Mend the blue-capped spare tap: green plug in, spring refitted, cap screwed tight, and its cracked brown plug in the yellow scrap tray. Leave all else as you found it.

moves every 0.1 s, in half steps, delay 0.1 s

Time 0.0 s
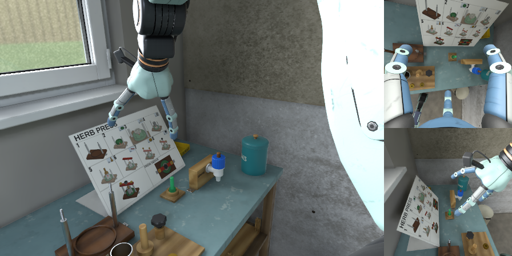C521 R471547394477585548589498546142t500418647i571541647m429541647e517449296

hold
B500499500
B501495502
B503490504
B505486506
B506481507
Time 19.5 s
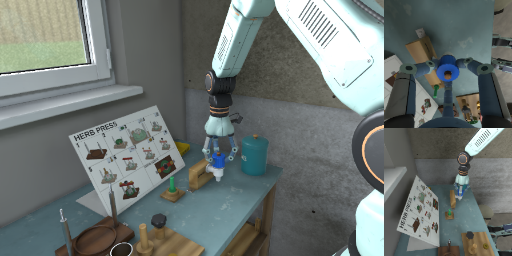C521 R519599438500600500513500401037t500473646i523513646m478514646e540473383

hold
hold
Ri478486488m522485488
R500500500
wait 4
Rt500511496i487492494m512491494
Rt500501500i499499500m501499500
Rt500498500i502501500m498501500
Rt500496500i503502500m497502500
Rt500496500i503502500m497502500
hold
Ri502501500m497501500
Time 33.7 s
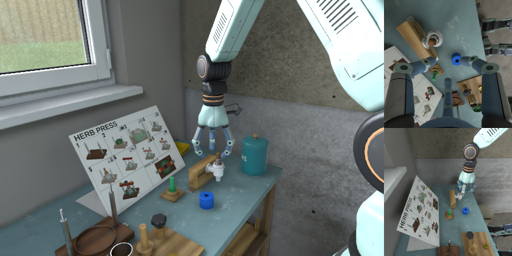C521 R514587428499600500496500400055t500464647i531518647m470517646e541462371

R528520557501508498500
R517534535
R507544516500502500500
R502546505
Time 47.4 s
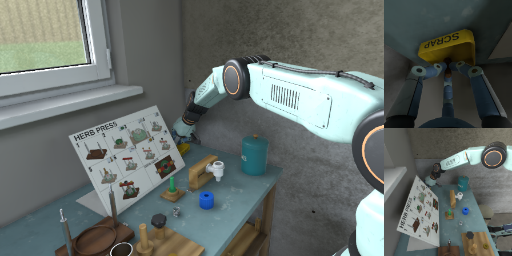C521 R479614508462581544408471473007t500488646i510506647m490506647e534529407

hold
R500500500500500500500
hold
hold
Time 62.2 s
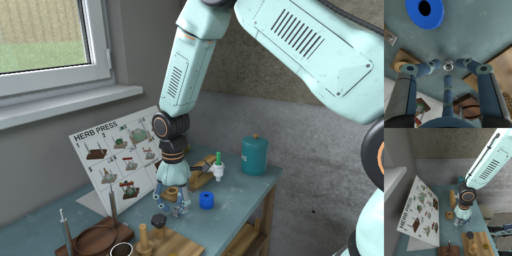C521 R485619402500600500462500407035t500474646i522513647m477513647e517480373

R500508500
hold
hold
Rt500510500i491495500m509495500
Rt500502500i496498499m504498499
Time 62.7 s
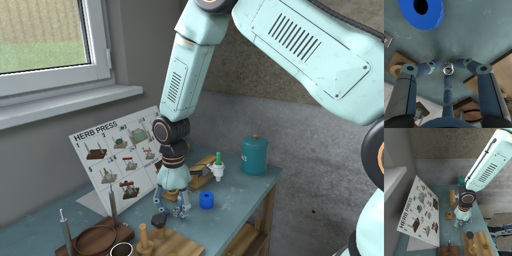C521 R485621402500600500462500407035t500475646i522513647m478513647e516482375

Rt500503500i496498500m503498500
Rt500505500i495497500m504498500
Rt500504500i496498500
Rt500505500i496498500m504498500
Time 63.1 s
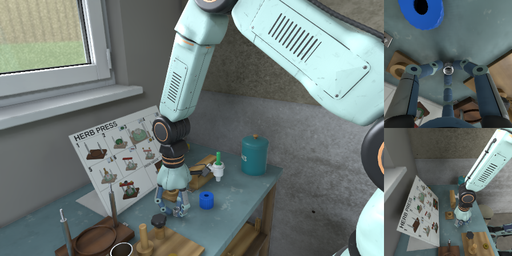C521 R485621402500600500462500407021t500482646i516509647m483509647e516482375

Rt500502499i496498498m503498498
Rt500505497i493495496m507496496
Rt500506497i491494495m508496496
Ri492495496
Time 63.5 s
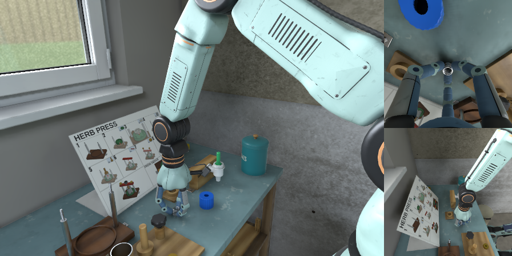C521 R485621402500600500462500407017t500483646i514508646m486508646e516482375

R502486501
R503464504
R511442513500496500500t500506497i492495496m508496496
R528426527500490500500
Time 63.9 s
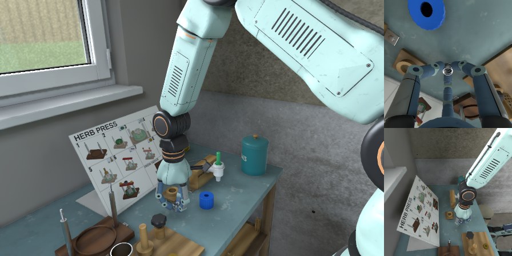C521 R485616403500600500463500407016t500483646i513508646m486508646e517480373

R544424545500486500500i492494495
R555436561500484500500t500507497i491494495m509495496
R562446569498484499500t500508497i490493495m510495495
R567450572499484497500
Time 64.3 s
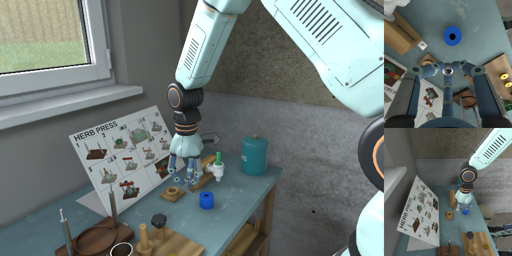C521 R495601413499600500473500404016t500484646i513508646m486508646e528470372

R568452570501484498500i490493494
R567454569500484500500t500508496m510494495
R560460565500486500500
R553468557501490498500
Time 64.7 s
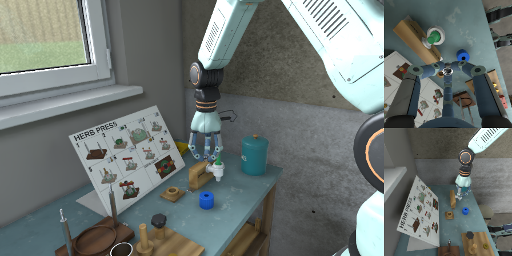C521 R510590429499600500484500401015t500484646i513508646m486508646e537466374

R543482547501492498500
R532498534500494500500
R521508521
hold
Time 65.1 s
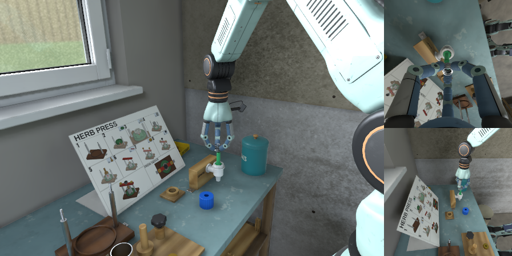C521 R518588438500600500490500401015t500484646i513507646m486507646e542467377

hold
R500500500
hold
R500502500
R501504498
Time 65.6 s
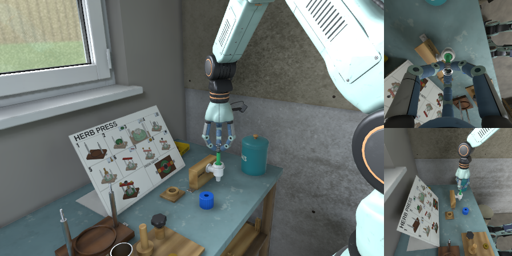C521 R519588439500600500490500401015t500484646i513507646m486507646e542468378

R501508498
R500510500
R498510499
R498512499
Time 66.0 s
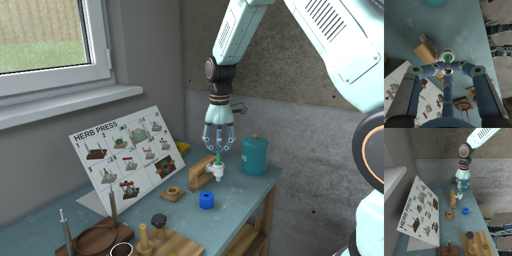C521 R519590439500600500490500401015t500484646i513507646m486507646e542468379

R500512500
R502512501
R500510500
R500512500
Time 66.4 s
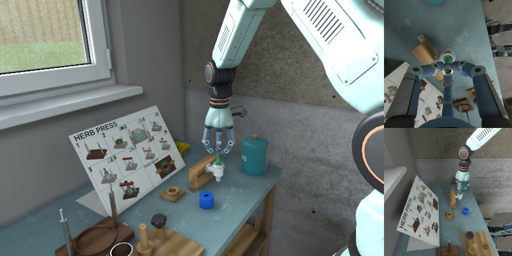C521 R519592438500600500490500401015t500484646i513507646m486507646e541469380

R500512500
R500512500
R500512500
R500512500i491493495m510495495
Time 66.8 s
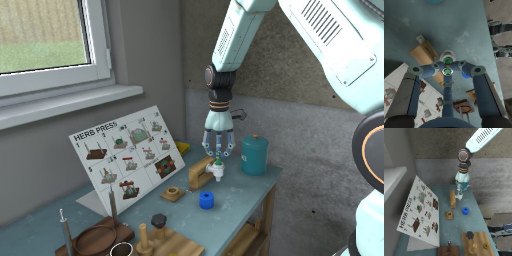C521 R519595438500600500490500401015t500484646i513507646m486507646e541471381

R500510500
R500510500
R500512500
R500512500
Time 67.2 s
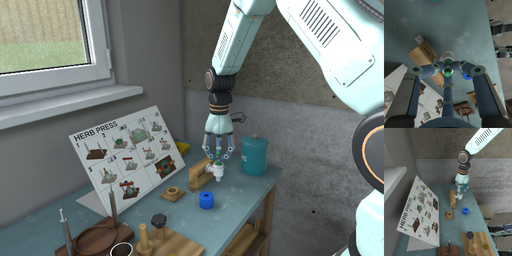C521 R519597439500600500490500401015t500484646i513507646m486508646e540472382

R500512500
R500512500
R500512500
R500510500
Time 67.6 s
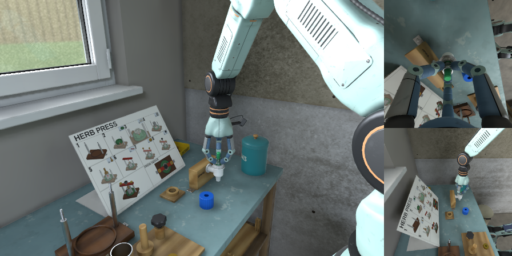C521 R519600438500600500490500401015t500484646i513507646m486508646e540473384

R500500500
hold
R500500500
hold
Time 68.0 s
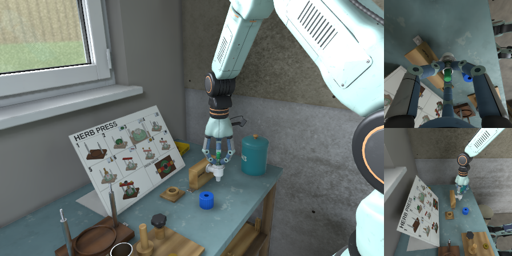C521 R519600438500600500490500401015t500484645i513507646m486508646e540474384

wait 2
Rt500506497i493494496m507496496
Rt500502499i498498499m503499499
Rt500499500i501501500m499501500
Rt500497500i503502500m497502500
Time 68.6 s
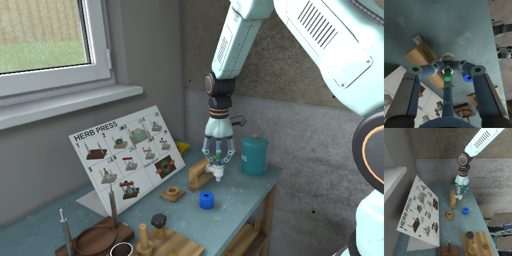C521 R519600438500600500490500401017t500483646i514507646m486508646e540473384

Rt500495500i504502500m496502500
Rt500482500i516510500m485509500
Rt500482501i517510501m484509501
hold
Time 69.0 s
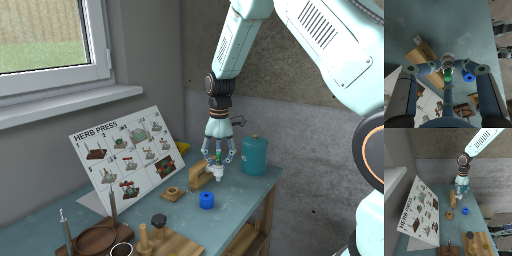C521 R519600438500600500490500401037t500472646i523513646m477513646e540473384

Ri506504500
hold
R500496500m499501500
R500478500
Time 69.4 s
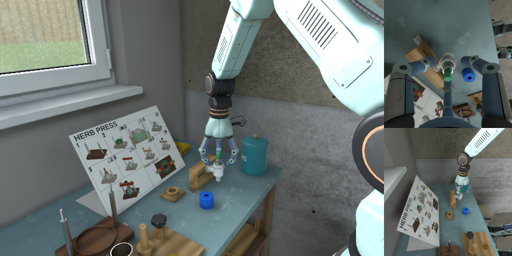C521 R519600438500600500490500401058t500463647i532519647m468518647e540473384

R500456500
R497448494500498500500
R494452483500496500500
R482466458500494500500
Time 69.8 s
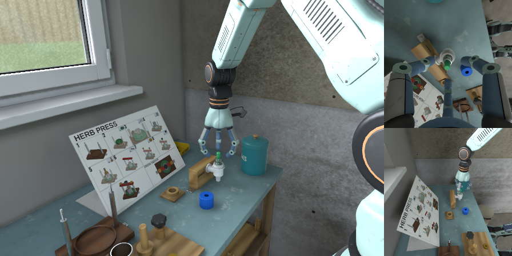C521 R518591437500600500491500400058t500463647i532519647m468519647e541469380

R470478435500490500500
R461494421498488499500
R462512417498486499500
R468538430500484500500
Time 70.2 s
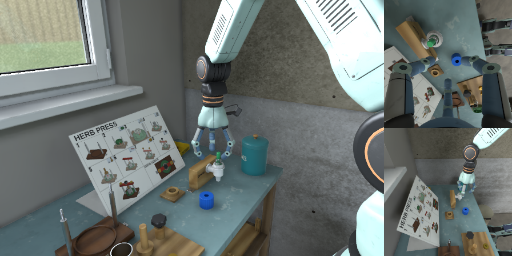C521 R512588423500600500498500400058t500463647i532519647m468519647e540463371

R476560448500486500500
R485572466500488500500
R492572482499490502500
R496560491499494502500
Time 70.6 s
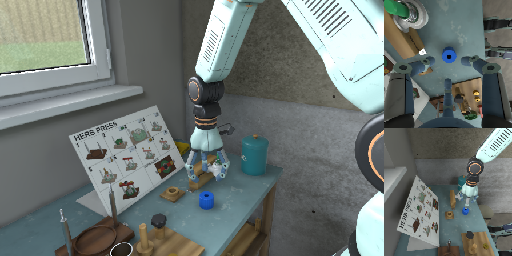C521 R507601413500600501509501400058t500463647i532519647m468519647e535465371

R499546497500496500500
R500526500
R500508500
hold
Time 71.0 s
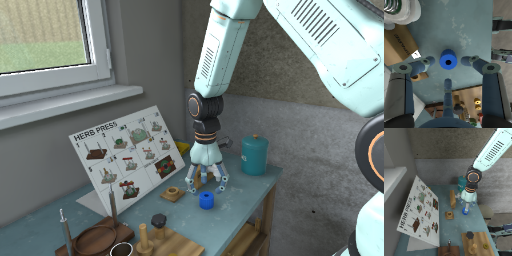C521 R507609412500600500511500401058t500463647i532519647m468519647e531471376

hold
R500522500
R502544501
R501548503
R502540501
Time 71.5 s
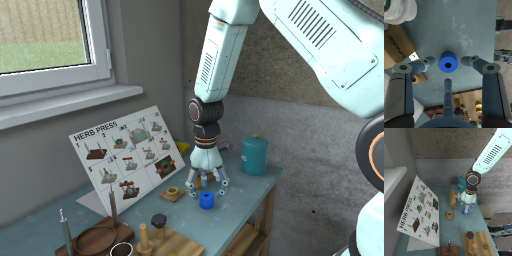C521 R507614412500600500511500401058t500463647i532519647m468519647e529474378

R501524498
hold
hold
R500500500
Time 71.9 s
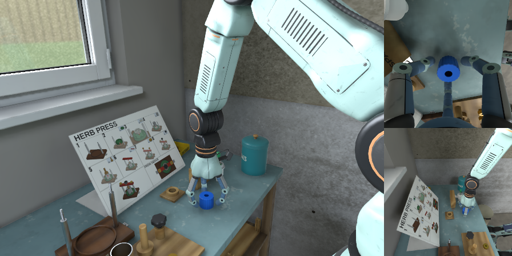C521 R507619412500600500511500401058t500463647i532519647m468519647e527478381

Rt500506500i495497500m505497500
Rt500512500i490494500m510494500
Rt500512500i490494500m510494500
Rt500502499i498498499m503499499
Rt500507497i490494496m510494496
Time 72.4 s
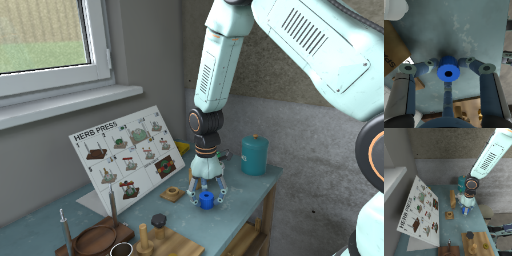C521 R507619412500600500511500401041t500472647i525515647m475514647e527478381

Rt500515494i481489491m519489491
R500496500t500520492i476486488m523486488
R500474500
R501448503
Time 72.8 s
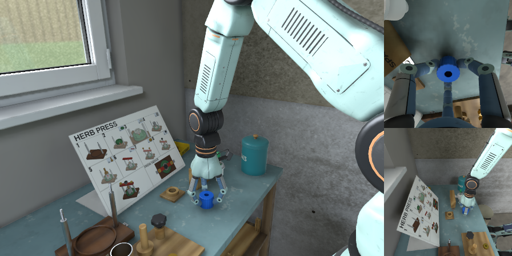C521 R507619412500600500511500401037t500474646i523514646m477513646e528478381

R503422506
R505404512498498499500
R510400524
R517404539
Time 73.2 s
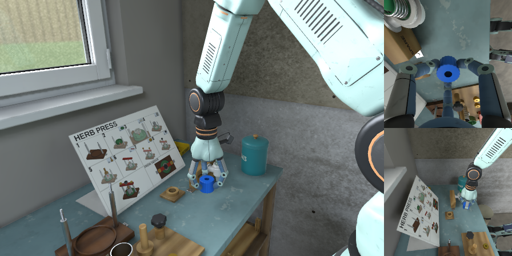C521 R508603414500600500512500401037t500474646i523514646m477513646e533468374

R524424555500498500500
R529448567
R532470575
R532488575
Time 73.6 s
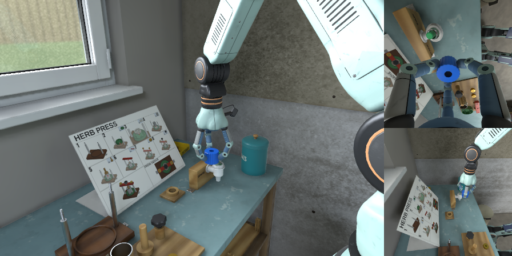C521 R513587425500600500513500401037t500474646i523514646m477513646e540462370

R528506561
R520518543
R509530521
R503536506
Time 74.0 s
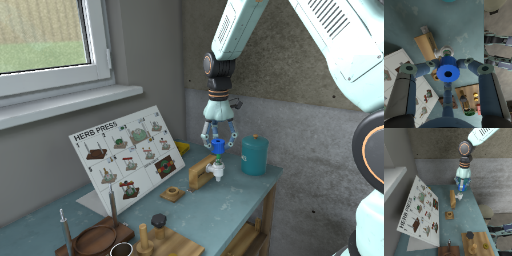C521 R518587438500600500513500401037t500474646i523514646m477513646e542467377

R500524500i478485488m522489489
hold
hold
hold
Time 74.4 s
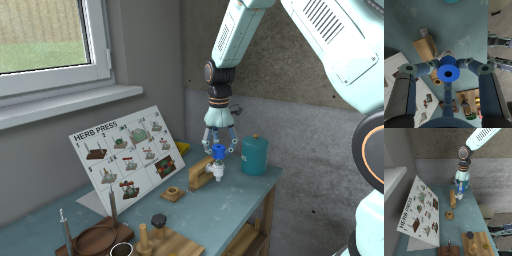C521 R519592439500600500513500401037t500474646i523514646m477513646e541469380

R500500500
R499504502
R499508502
R500510500
R500510500
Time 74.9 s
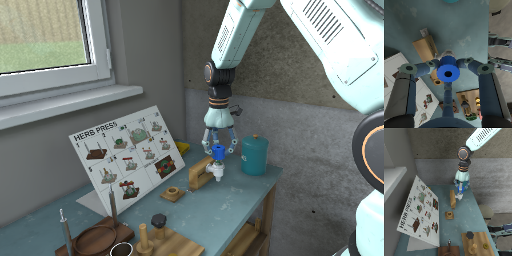C521 R519593439500600500513500401037t500474646i523513646m477513646e541470380

R500512500
R500512500
R501512498
R500510500
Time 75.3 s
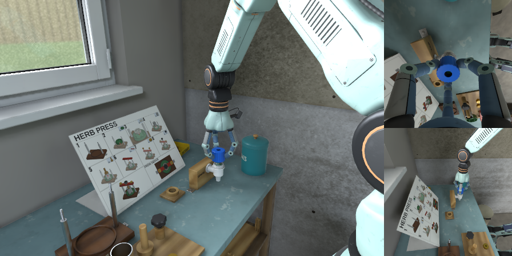C521 R519595439500600500513500401037t500474646i523513646m477513646e540471382

R500510500
R500512500
R500512500
R500512500
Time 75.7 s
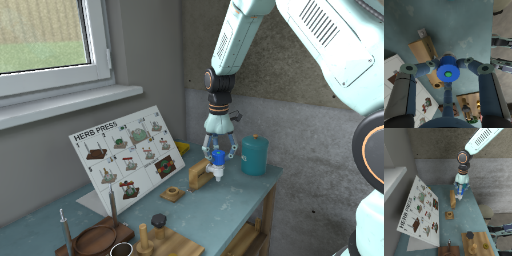C521 R519598439500600500513500401037t500474646i523513646m477513646e540472383

R500512500
R500510500
R500500500i478485488m521486489
hold
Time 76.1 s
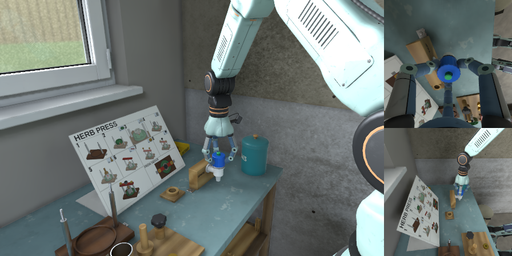C521 R519599439500600500513500401037t500474645i524514646m477514646e540473383

hold
hold
hold
hold
R499500502500546500500
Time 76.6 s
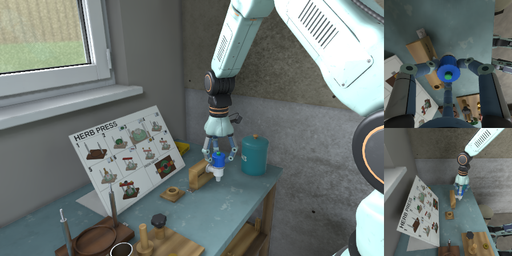C521 R519599439500600500513500401037t500474646i524514646m477513646e540473383

R499502502500592500500
R499502502500610500500
R500502500500610500500
R500502500500612500500
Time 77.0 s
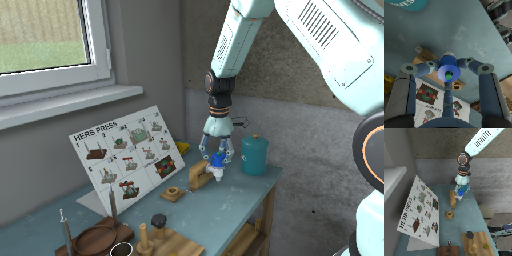C521 R519599439500600500450500413037t500474646i524514646m478513646e540473383

R500502500500612500500
R499502502500612500500
R499502502500612500500
R498502499500610500500
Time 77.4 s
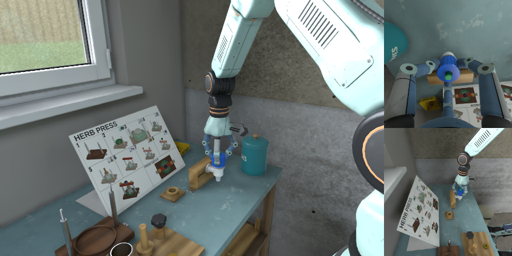C521 R519599439500600500402500478037t500474646i524513646m478513646e540473383

R498502499500612500500
R497502501500612500500
R497502501500612500500
R497502501500612500500
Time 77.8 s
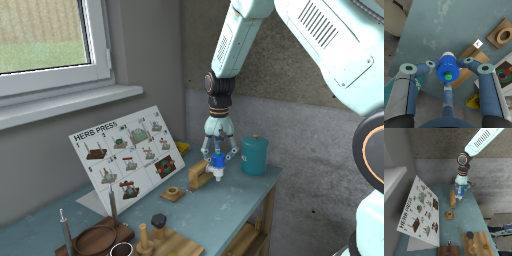C521 R519599439500600500418500558037t500473646i524513646m478512646e540473383

R497502501500612500500
R497502501502610501500
R497502501503610499500
R497502501501610498500
